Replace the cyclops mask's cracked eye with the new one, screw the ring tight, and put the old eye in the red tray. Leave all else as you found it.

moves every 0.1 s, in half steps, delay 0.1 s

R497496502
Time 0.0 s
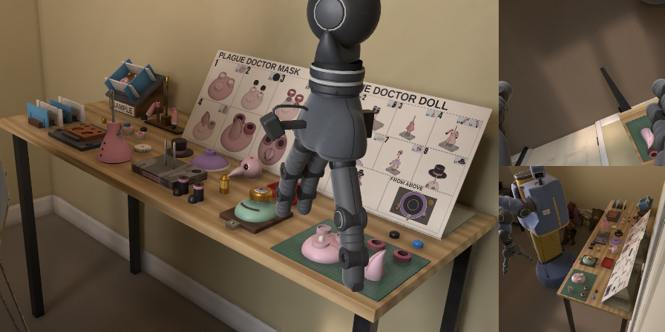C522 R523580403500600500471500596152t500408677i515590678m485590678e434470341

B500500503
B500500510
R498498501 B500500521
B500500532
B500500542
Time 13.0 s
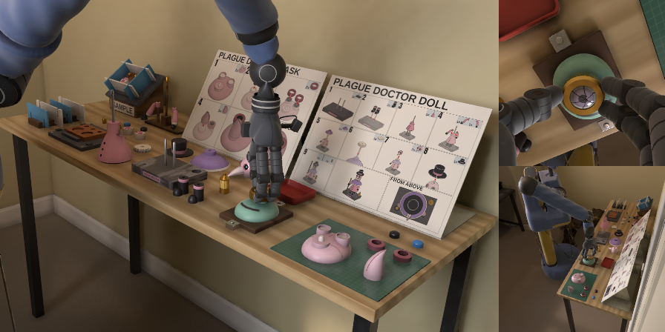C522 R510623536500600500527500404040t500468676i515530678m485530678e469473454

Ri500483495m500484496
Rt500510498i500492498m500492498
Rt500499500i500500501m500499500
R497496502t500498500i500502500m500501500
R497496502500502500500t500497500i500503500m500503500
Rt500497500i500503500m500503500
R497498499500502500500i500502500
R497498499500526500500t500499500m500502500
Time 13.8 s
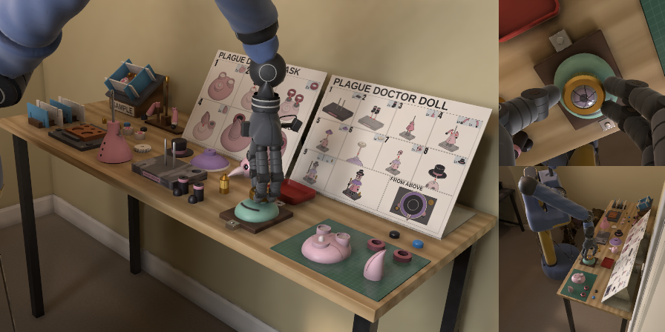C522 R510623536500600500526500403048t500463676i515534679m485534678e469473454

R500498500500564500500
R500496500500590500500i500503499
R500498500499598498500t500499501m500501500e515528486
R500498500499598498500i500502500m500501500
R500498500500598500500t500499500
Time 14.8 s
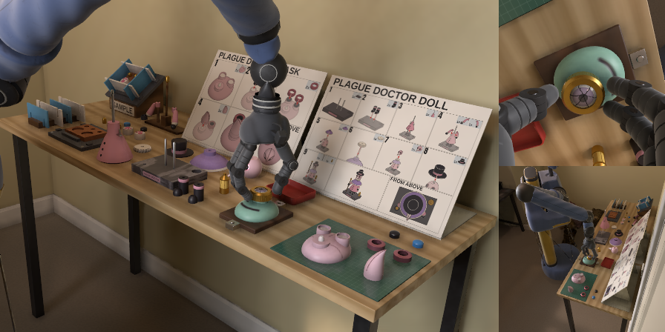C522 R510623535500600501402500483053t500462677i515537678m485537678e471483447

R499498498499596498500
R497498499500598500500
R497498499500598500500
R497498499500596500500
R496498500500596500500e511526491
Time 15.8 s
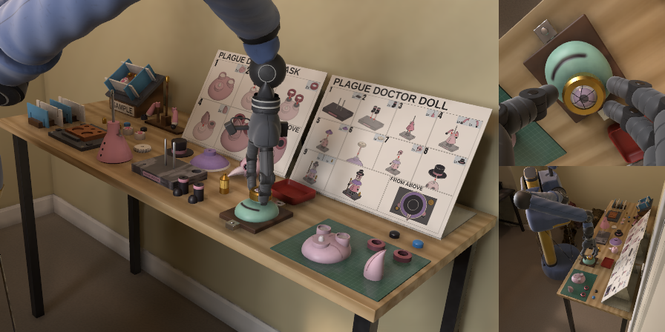C522 R510623535500600500505500600053t500462677i515537678m485537678e473492441

R497498502500598500500
R497498502500598500500
R497498502500596500500
R497498502500596500500
R497498502500592500500e511524496
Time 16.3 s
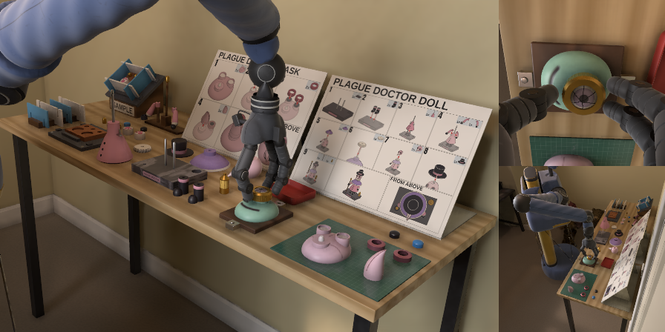C522 R510623535500600500581500558053t500462677i515537678m485537678e475497439

R497498502500582500500
R499498503500562500500
R498498501500534500500
R498496501
hold
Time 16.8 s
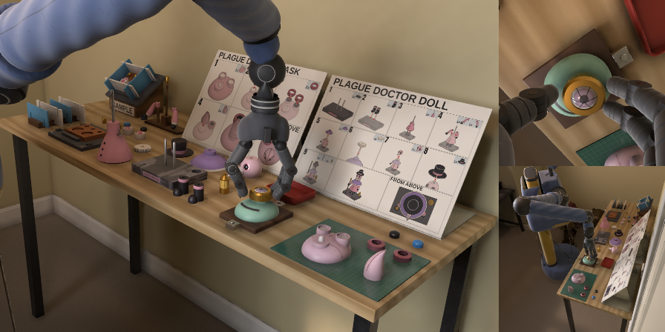C522 R509623535500600500599500516053t500462677i515537678m485537678e476500438

hold
Rt500505500i500494500m500495500
R498498501499498498500
Rt500505500i500494500m500495500
R497498499500490500500t500505500i500494500m500495500
R497498499498458501500t500501500i500498500m500499500
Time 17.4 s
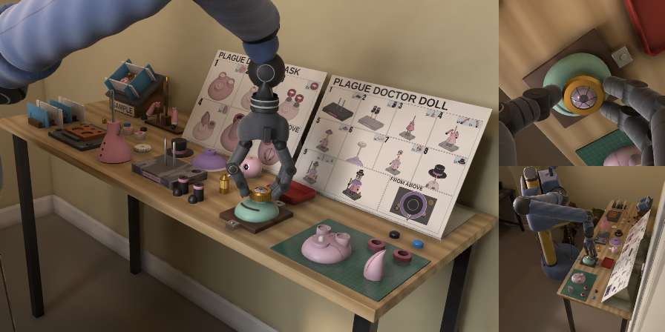C522 R510623535500600500598500517044t500466677i515533679m485533678e476499438

R499498498498424501500t500506498i500494498m500495498
R499498498500406500500t500511497i500490497m500491498e500492507
R499496498500402500500t500515495i500487496m500488497
R499496498500402500500t500514496
R500496500500402500500t500515496i500487497
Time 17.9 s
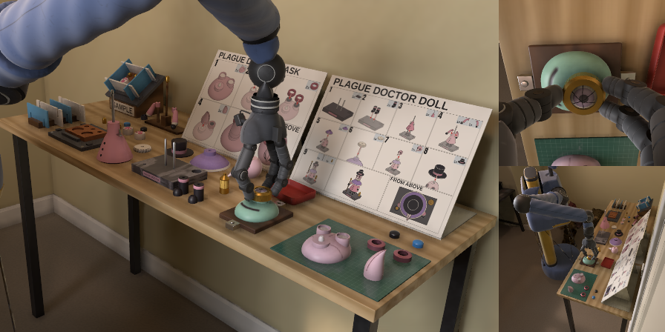C522 R510623535500600500562500579041t500468676i515532678m485531678e475495440

R500496500500402500500
R500496500500402500500e501490513
R500496500498402501500
R501496502498404501500
R499496503500402500500
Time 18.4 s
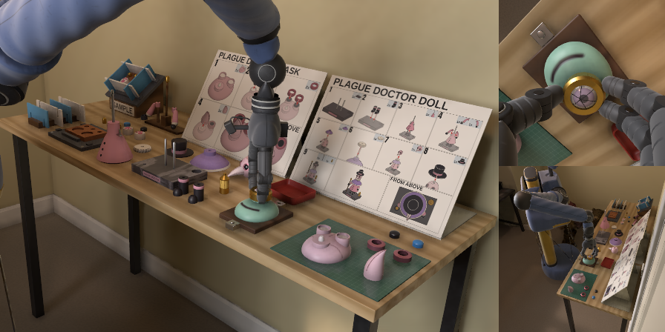C522 R510623535500600500476500597040t500468676i515531678m485531678e474490443

R498496501500402500500e501490509
R498496501500404500500
R499496503500404500500
R499496503500402500500
R499496503500402500500
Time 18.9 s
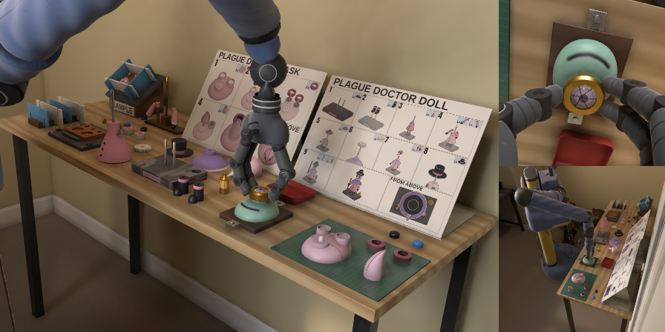C522 R511623535500600500409500542040t500468676i515531678m485531678e472486445

R499496503500402500500e501490513
R499496503500404500500
R497496502500402500500
R497496502500402500500
R497496502500402500500
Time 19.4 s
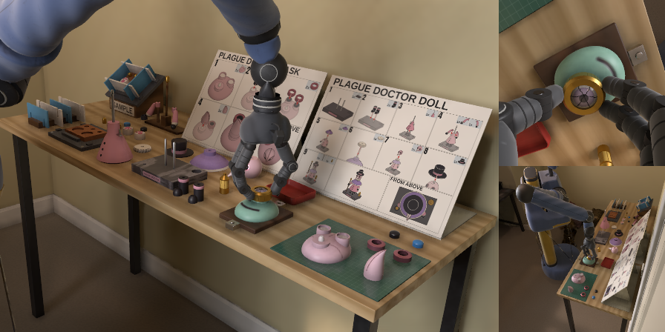C522 R511623535500600500411500455040t500468676i515531678m485531678e471481449

R497496502500402500500e501488513
R497496502500404500500
R496496500500402500500
R496496500500402500500
R496496500500410500500
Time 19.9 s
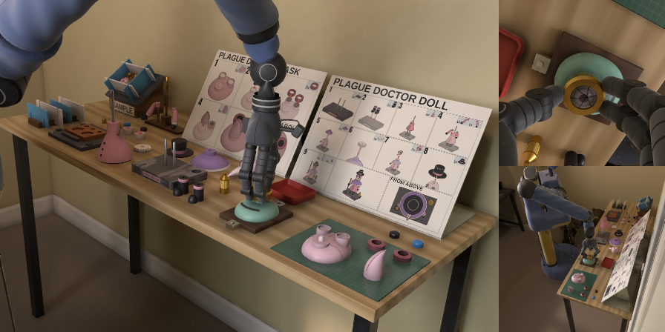C522 R510623536500600500480500402040t500468676i515531678m485531678e470475453

R496496500500422500500e502494511
R497496499500448500500
R497496499500478500500
hold
hold
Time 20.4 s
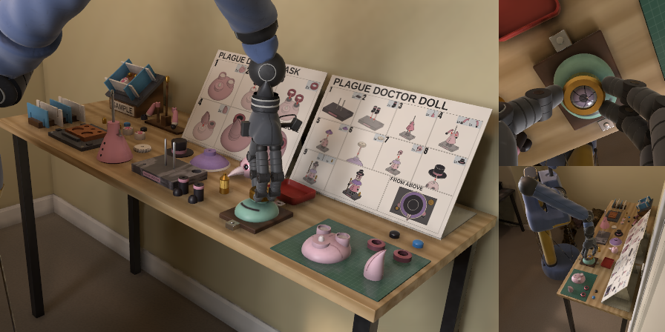C522 R510623536500600500527500404041t500468676i515531678m485531678e469474454

Rt500509498i500491498m500493499
Rt500502500i500498500m500498500
Rt500499500i500501500m500501500
R498496501500508500500t500498500i500502500m500502500
R498498501500542500500t500497500i500504500m500504500
R500498500500576500500t500496500i500505500m500505500
R500498500500594500500t500496500m500503500
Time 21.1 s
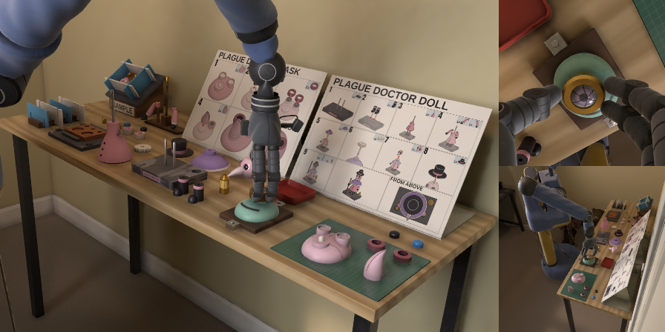C522 R510623536500600500499500400049t500464677i515535679m485535678e469475453

R500498500500598500500i500502500
R500498500500598500500
R500498500499598498500e514528485
R499498498499596498500
R497498499500596500500
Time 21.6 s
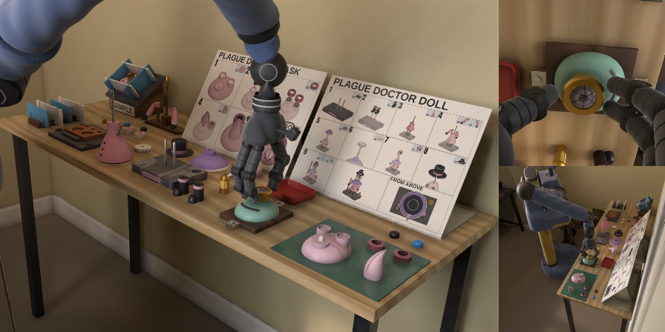C522 R510623536500600500421500439053t500462677i515537679m485537678e471481449

R499498498500598500500
R498496501499596498500
R497498499499596498500
R497498499500596500500
R497498499500598500500e511528487
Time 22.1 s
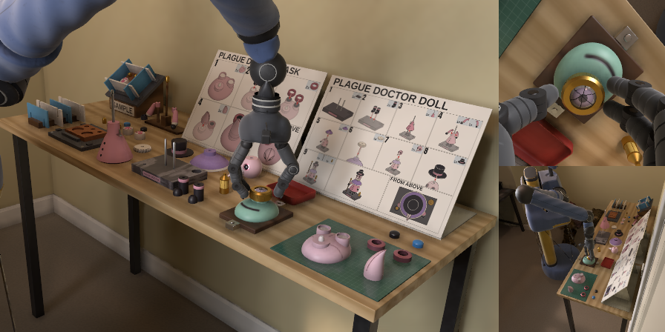C522 R510623535500600500403500524053t500462677i515537679m485537678e472485445

R499498498500598500500
R497498499500596500500
R497498499499598498500
R496498500499598498500
R497498502500598500500
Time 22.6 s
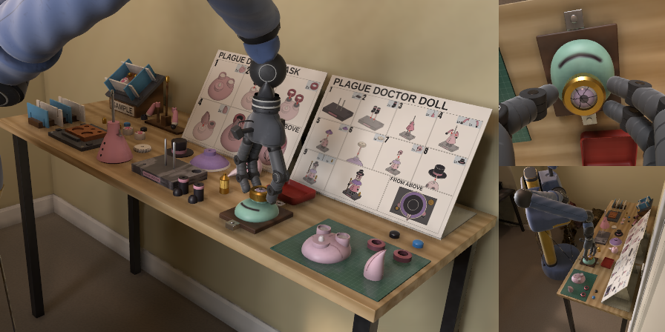C522 R510623535500600500458500591053t500462677i515537679m485537678e473490442

R496496500500598500500e511526491
R497498499500596500500
R497498502500596500500
R497498502500596500500
R497498502499596498500
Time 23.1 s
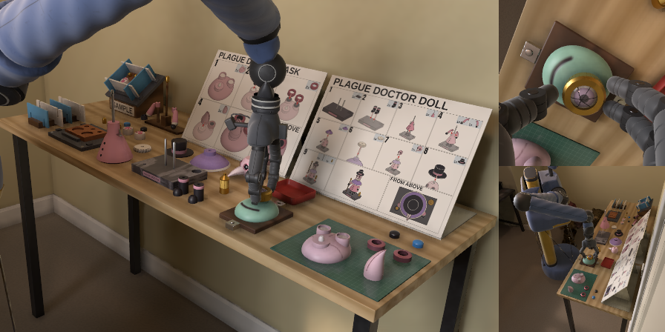C522 R510623535500600500545500589053t500462677i515537679m485537678e475495440

R497498502499598498500
R497498502500598500500e510524494
R497498502502590499500
R498498501502578499500
R498496501500552500500
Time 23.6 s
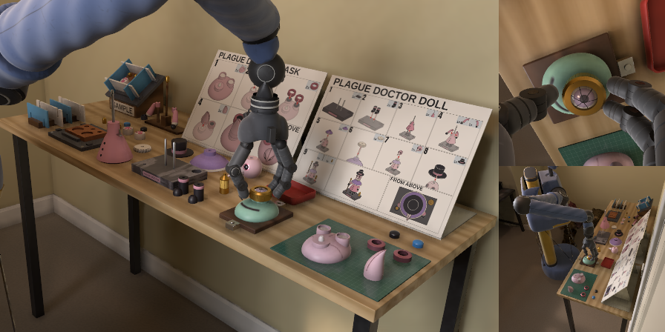C522 R510623535500600500597500526053t500462677i515537679m485537678e476499438

hold
hold
Rt500502500i500497500m500498500
Rt500506500i500493500m500494500
hold
R498498501499492498500t500506500i500493500m500494500
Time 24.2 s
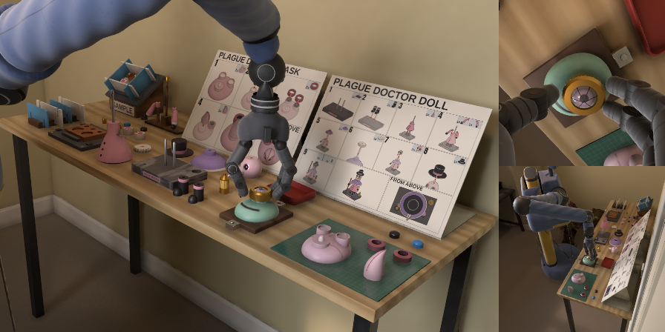C522 R510623535500600500599500517046t500465677i515534679m485534678e476500438

R498498501499458498500t500506500i500498499m500499500
R497498499500422500500t500504499i500496499m500497499e501494506
R499498498498406501500t500509497i500492497m500493498
R500498500500402500500t500514495i500486496m500487496
R500496500500402500500t500515495
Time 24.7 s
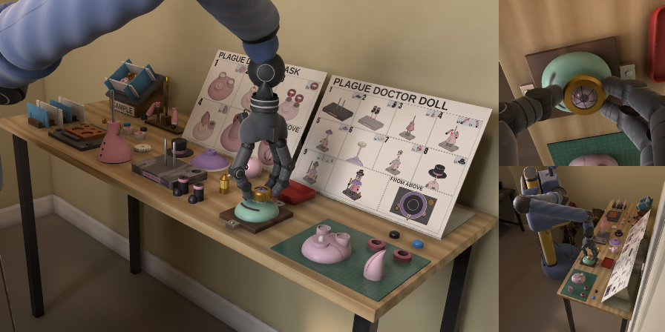C522 R510623535500600499574500567041t500468677i515532678m485532678e475496440

R500496500500404500500i500487497m500488497e500490507
R500496500498402501500
R500496500498402501500
R500496500500402500500
R498496501500402500500e500490507
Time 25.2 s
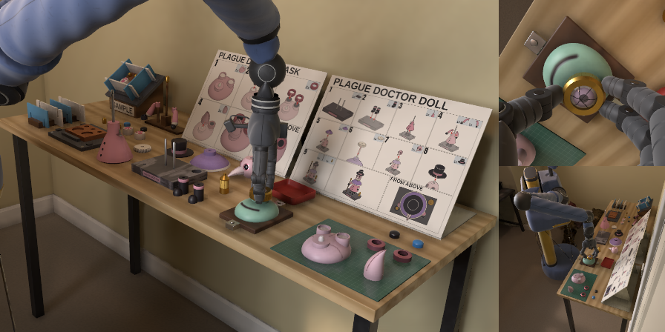C522 R510623535500600499494501600040t500468676i515531678m485531678e474491442

R498496501500404500500
R499496503498404501500
R499496503498402501500
R499496503500402500500
R498496501500402500500e499490510
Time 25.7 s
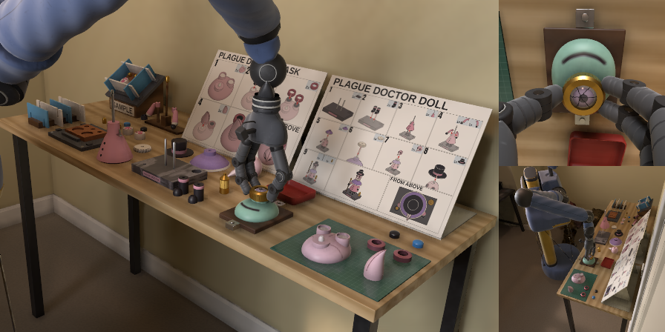C522 R510623535500600500418500557040t500468676i515531678m485531678e473487445

R498496501500402500500
R499496503500402500500
R499496503500404500500
R498496504500404500500
R497496502500402500500e502488515
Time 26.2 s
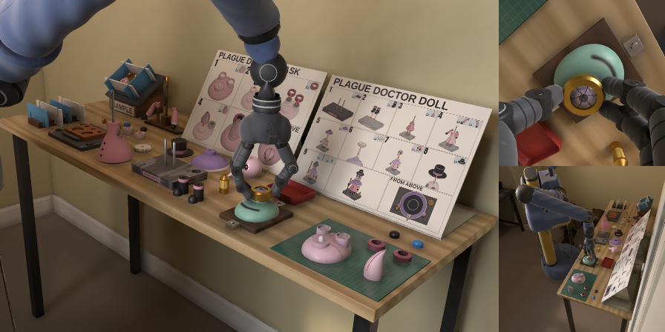C522 R511623535500600500404500472040t500468676i515531678m485531678e471482448

R497496502500402500500
R497496502500404500500
R497496502500404500500
R497494502500402500500
R496492500500402500500e498488513
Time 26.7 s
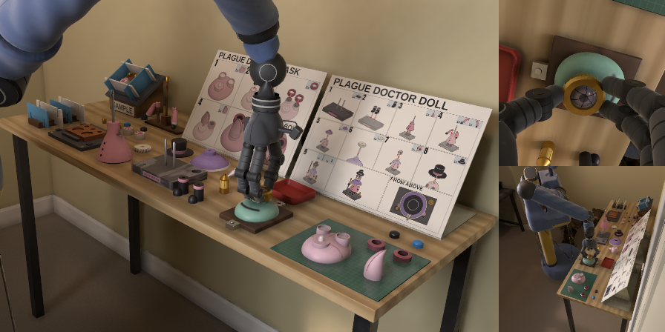C522 R510623536500600500463500407040t500468676i515531678m485531678e470476452

R496492500500412500500
R497494499500422500500
R499496498500448500500
hold
R498496501
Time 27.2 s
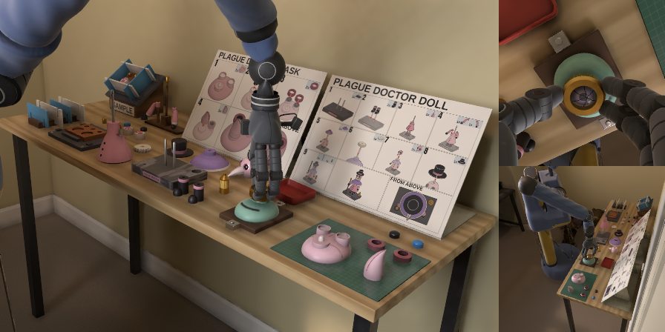C522 R510622536500600500527500404040t500468676i515531678m485531678e469473454

R498496501500500500500
hold
R497496499
R497490499500504500500
R497480499500510500500
R498470501500520500500
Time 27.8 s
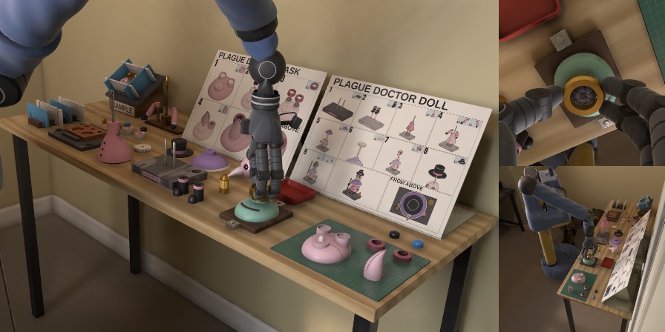C522 R510620536500600500524500403040t500468676i515531678m485531678e468472454

R497462502500530500500
R485462507500536500500e499522475
R471466513500538500500e510542462
R459478520500538500500e524560462
R450492525500538500500e533562473
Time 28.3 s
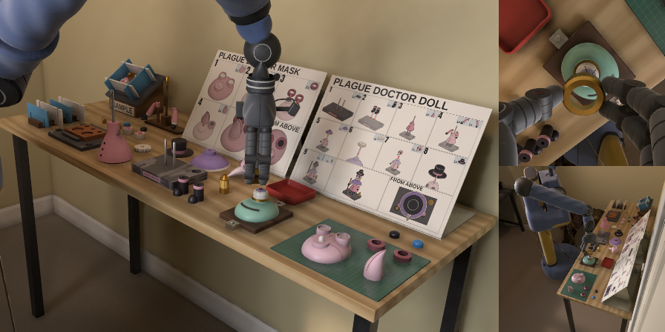C522 R505612538500600500493500400040t500468676i515531678m485531678e467478446

R447506527500538500500e531546493
R447510527498538501500e527526510
R448518526498538501500
R452526522500538500500
R462536518500536500500
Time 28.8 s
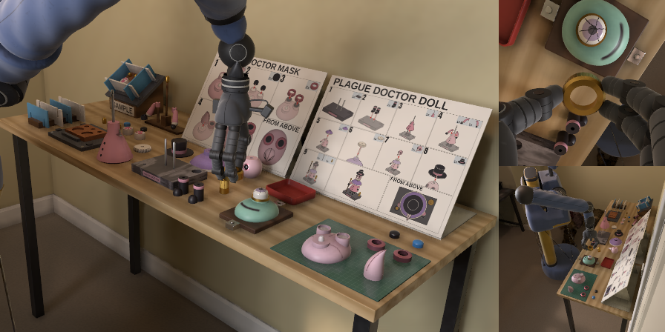C522 R492617544501600500458500409040t500468676i515531678m485531678e473486446

R472544512500536500500
R482546509501536502500
R490544503501534502500
R496538500500522500500
R497532499
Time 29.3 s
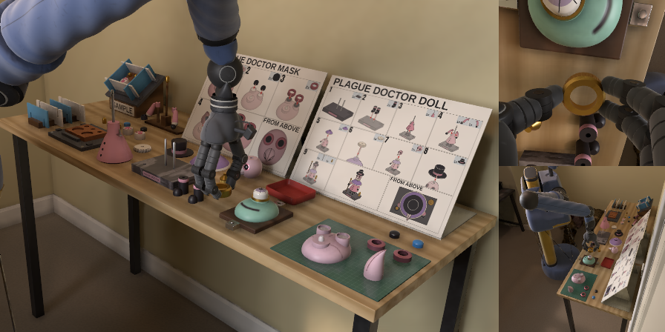C522 R488629546500600499434499425040t500468676i515531678m485531678e480492450

R498526501502502499500
R497522499
R499514498
R497508499
R498502501
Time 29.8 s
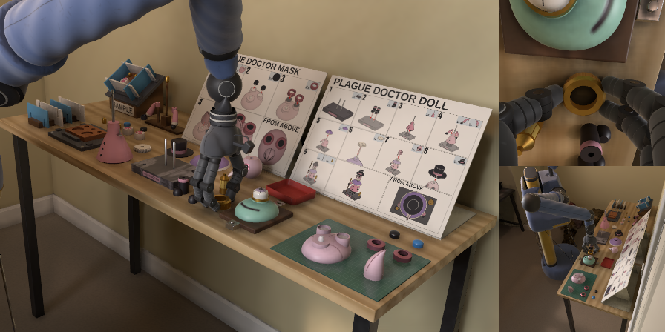C522 R488635546500600500433500426040t500468676i515531678m485531678e483495452

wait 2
Rt500510497i500492498m500493498
Rt500502500i500498500m500498500
R498498501t500499500i500501500m500501500
R498496501500498500500t500498500i500502500m500502500
R498486501t500497500i500504500m500504500
R498474501t500495500i500506500m500506500
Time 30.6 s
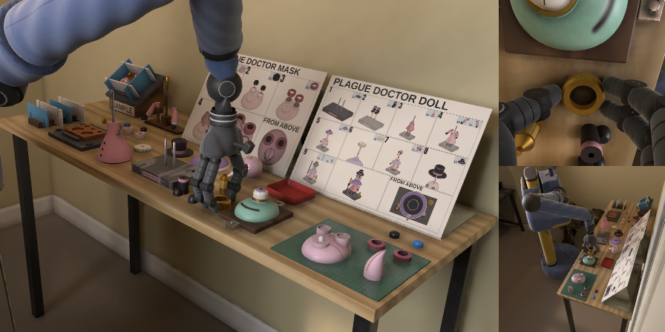C522 R488634546500600500434500425045t500465677i515533678m485533678e482494452

R497456499499506498500t500495500i500506500m500506500
R501444497499514498500t500496500i500504500m500503500e481484484
R510434494500522500500
R526430489501530502500
R543440479500536500500
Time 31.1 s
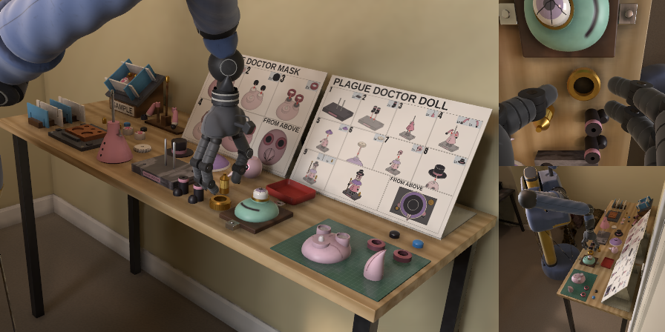C522 R490619545500600500423500436056t500460677i515539678m485538678e475488446

R558456472500536500500
R561474470500536500500
R558486472500536500500
R548494476499536498500
R539498479499536498500
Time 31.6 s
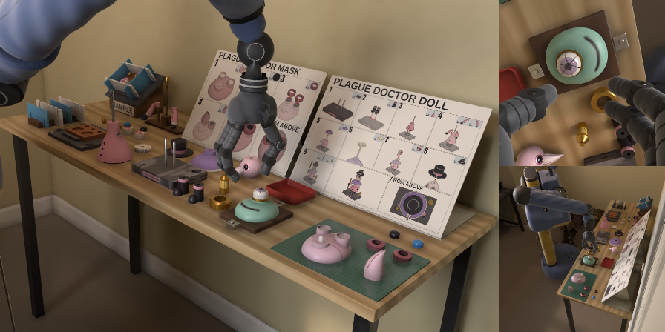C522 R506613538500600500406500465056t500460677i515539678m485538678e470486442

R528504485499536498500
R520508490499534498500
R509506495499520498500
hold
hold
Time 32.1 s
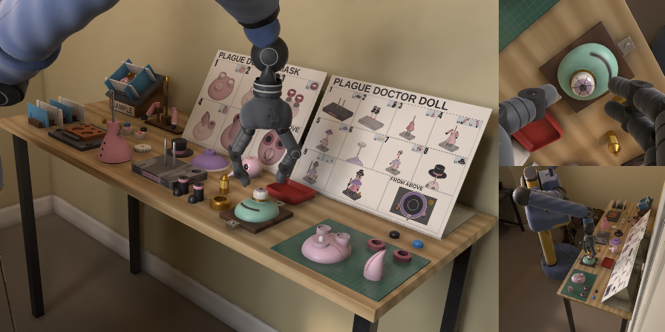C522 R511615535500600500401500487056t500460677i515539678m485538678e470487442

R497498502500500500500
R498500501t500504500i500495500m500496500
R498510501t500505500i500490500m500495500
R498520501t500505500i500495500m500495500e517520501
R498528501t500505500i500494500m500495500
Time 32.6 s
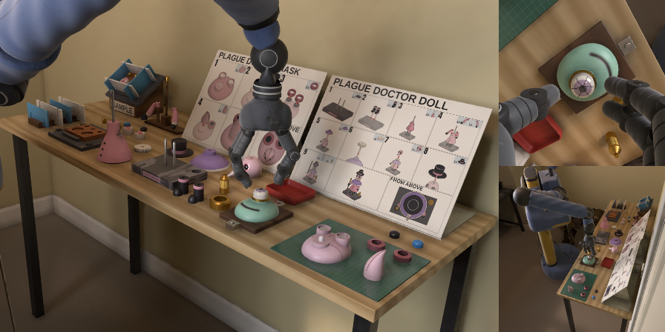C522 R510617535500600500401500487046t500465677i515532678m485534678e472488442

R498530501t500505500m500495500
R497524502t500501500i500499500m500499500
R498514501t500505499i500496499m500496499
R497506499t500502500i500499500m500498500
Rt500504499i500496499m500497499
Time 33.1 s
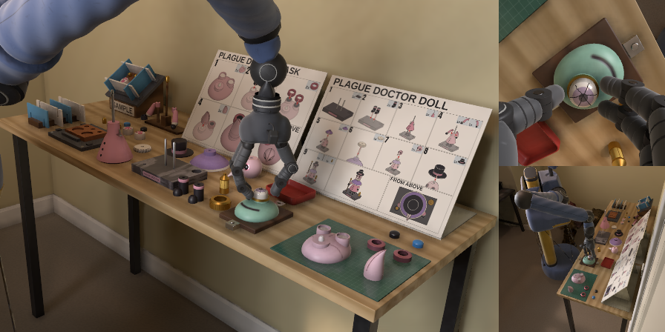C522 R510623535500600500401500487036t500470676i515528678m485529678e474491443

Rt500507498i500494499m500494499
Rt500499500i500501500m500500501
Rt500502501i500498501m500498501
Rt500502502i500497501m500497501
Rt500503501m500495500
Rt500505500i500495500m500495500
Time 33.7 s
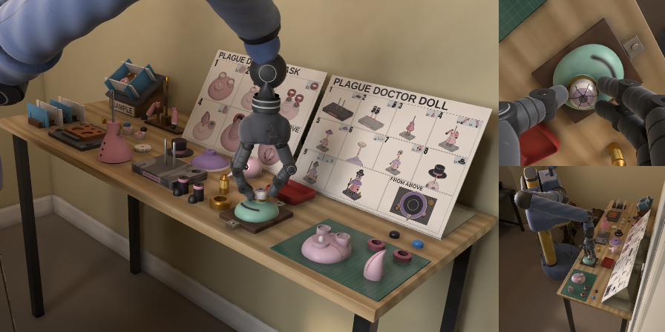C522 R510623535500600500401500487027t500474677i515524678m485525678e474491442

Rt500500499i500494500m500495500
Ri500499500m500495500
Rt500504499i500497499m500498499
Rt500510498i500496498m500497499
Rt500512497i500494498m500496498
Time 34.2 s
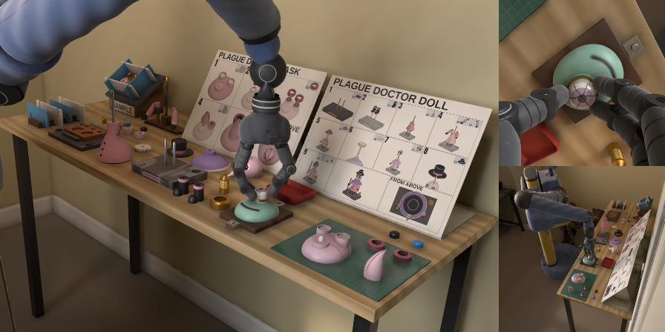C522 R510623535500600500401500487024t500475677i515521679m485521678e474491442

Rt500509497i500495498
R498496501i500494498
R498486501500502500500m500495498
R500474504500506500500m500494498
R509464518500518500500i500493498
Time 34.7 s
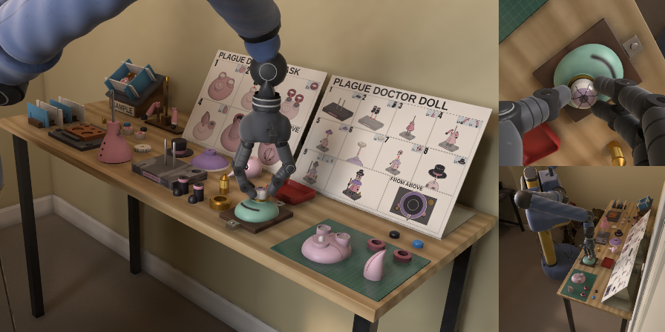C522 R511621536500600500401500489023t500477677i515522678m485521678e473490442

R521462534500530500500
R532474553500536500500t500508497
R539490565500538500500t500509497i500492497m500493498
R543500572500538500500t500510497
R542504570499536498500
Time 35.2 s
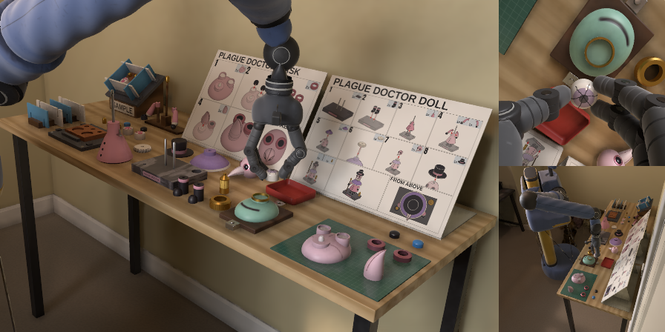C522 R519616549499600500402499520022t500477676i515521678m485521678e483493453

R540506567501536497500
R536510560501536497500e542522559
R530518550502536499500e532506560
R520524537500536500500e528510546
R512522521501538497500
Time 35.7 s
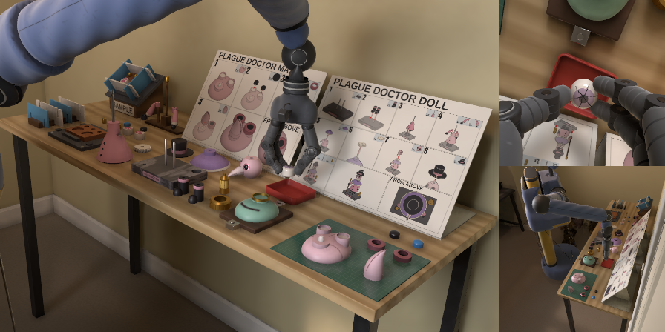C522 R529620564499600499414500552022t500477677i515522678m485521678e493497468

R506520510501534497500
R501510502502522499500
hold
hold
hold
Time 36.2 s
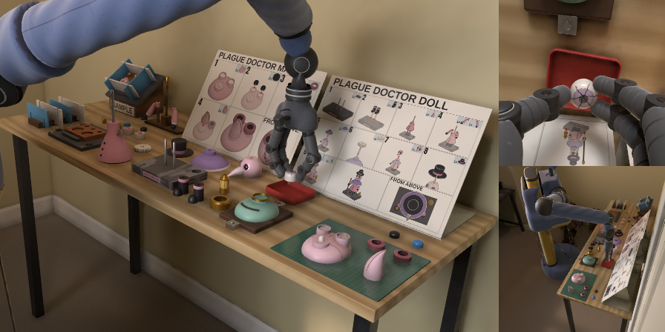C522 R530624566500600500424500565022t500477677i515522678m485521678e494500469

hold
hold
hold
R498496497
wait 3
R499512498
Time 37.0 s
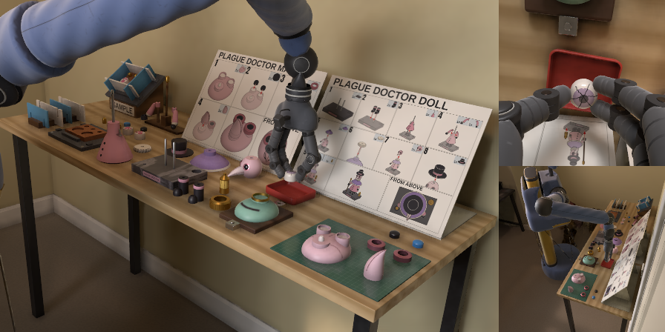C522 R530624565500600500424500565022t500477677i515522678m485521678e494499468

R501528497
R501536497
R499532498
R497524499
R497516499
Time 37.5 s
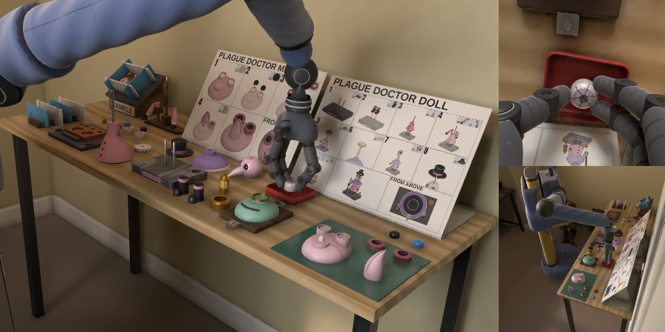C522 R530632565499600500424500565022t500477677i515522678m485521678e496503470

hold
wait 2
Rt500507498i500494498m500494498
Rt500502499i500498499m500498499
R497498499499498498500t500499500i500501500m500501500
R497494499t500498500i500502500m500502500
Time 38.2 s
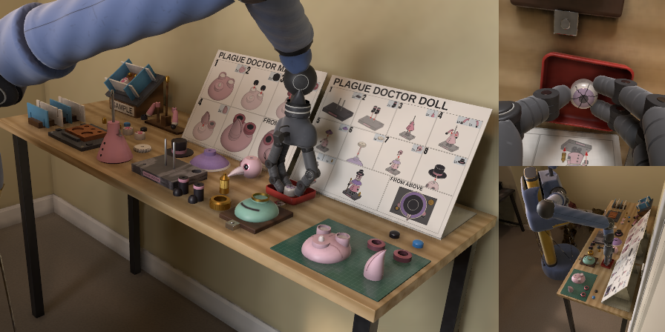C522 R530633565500600500424500565023t500476677i515522678m485522678e497503470

R497480499t500497500i500503500m500503500
R497462499t500496500i500504500m500505500
R497436502t500496500i500505500m500505500
R491418508502500499500
R481406519505496497500
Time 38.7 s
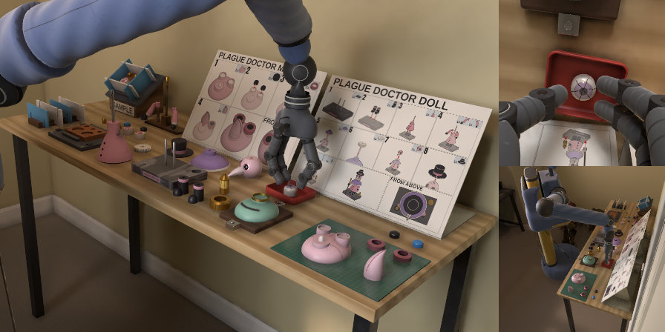C522 R530624565501600500424501565034t500471677i515527678m485527678e494498468

R470404532510492494500
R460412545514488489500
R450422553518484487500
R442432563521482488500e491510473
R437442566521484488500
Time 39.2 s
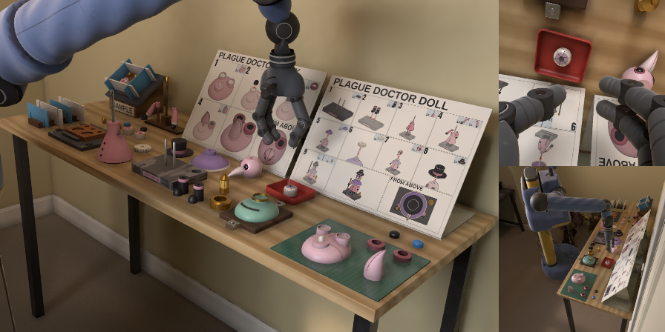C522 R520601576509599512418501557036t500470677i515529678m485528678e488494461

R436450571522484489500
R434456572522484489500
R432462573522484489500
R429466576523484491500
R429470576523484491500
